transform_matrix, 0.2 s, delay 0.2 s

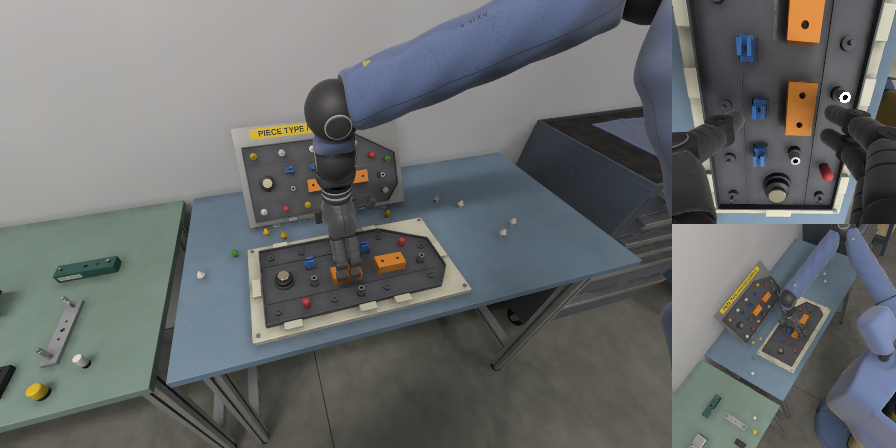R 596 -27 61, -2 -5 -100, -97 -23 3, 90, tips 0 -57 177, 15 55 178, -15 55 178. Head -2 43. Camera 139 -6 595, 73 -2 -68, -3 -100 0
matrix: 0.227 -0.974 -0.019 0.596 -0.973 -0.226 -0.048 -0.027 0.042 0.030 -0.999 0.061; gripper: 0.090; thumb: 0.000 -0.057 0.177; index: 0.015 0.055 0.178; middle: -0.015 0.055 0.178
head: -0.026 0.750

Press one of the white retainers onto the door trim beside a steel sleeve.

matrix: 0.227 -0.974 -0.024 0.595 -0.973 -0.226 -0.047 -0.020 0.041 0.035 -0.999 0.074; gripper: 0.066; thumb: 0.000 -0.044 0.177; index: 0.015 0.042 0.178; middle: -0.015 0.042 0.178
